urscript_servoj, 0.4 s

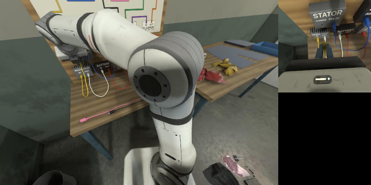R joints -51 12 81 -23 54 38, 503 429 1019, 59 22 -78, 35 -94 0, 11. Torso joints 221. Base. Camera 5 144 1255, 71 -5 -70, -7 -100 0
servoj([-0.8850, 0.2075, 1.4170, -0.4051, 0.9449, 0.6688])
rq_move(230)
set_torso([0.221])
set_base([0.000, 0.000, 0.0000])

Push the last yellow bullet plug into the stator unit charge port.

servoj([-0.8426, 0.2980, 1.3026, -0.3476, 0.9331, 0.5641])
rq_move(255)
set_base([0.000, 0.000, 0.0001])
